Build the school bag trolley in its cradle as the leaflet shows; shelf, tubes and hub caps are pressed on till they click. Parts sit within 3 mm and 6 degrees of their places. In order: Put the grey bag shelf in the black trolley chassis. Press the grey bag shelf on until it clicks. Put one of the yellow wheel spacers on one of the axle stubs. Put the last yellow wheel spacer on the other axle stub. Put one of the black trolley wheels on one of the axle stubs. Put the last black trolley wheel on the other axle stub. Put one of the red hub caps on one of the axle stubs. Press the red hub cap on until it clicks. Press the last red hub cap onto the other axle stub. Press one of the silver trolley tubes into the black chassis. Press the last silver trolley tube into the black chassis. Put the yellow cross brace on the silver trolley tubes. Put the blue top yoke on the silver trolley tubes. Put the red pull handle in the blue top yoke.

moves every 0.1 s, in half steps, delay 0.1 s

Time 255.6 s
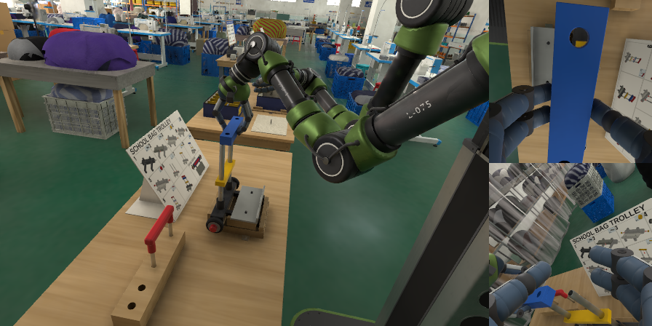C530 R518562499406519472488559580036t500473645i512526647m488526646e604585453 L497583446501600501402500519028t500523644i512478646m488478646e559566376

L479514539
hold
hold
hold
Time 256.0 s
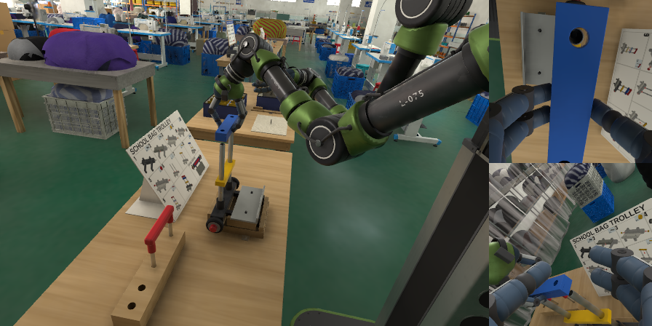C530 R518562499406519472488559580036t500473645i512526647m488526646e604585453 L494585453501600500402500518028t500523644i512478646m488478646e556560382

hold
hold
L503510499497500501500
L503520499496498502500
L503524499
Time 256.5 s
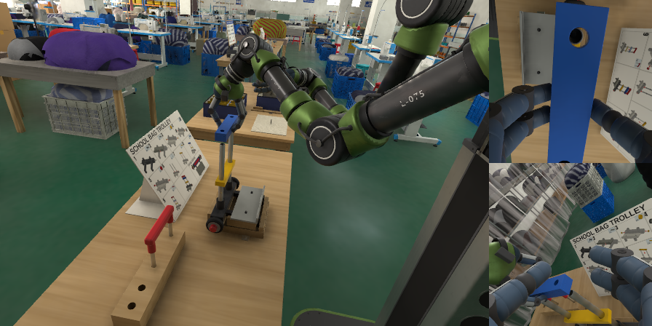C530 R518562499406519472488559580036t500473645i512526647m488526646e604585453 L493585453500600501402500518028t500523644i512478646m488478646e556560382

L504522498
L504516498t500474489i500525490m500524490
L502514497
L501514498
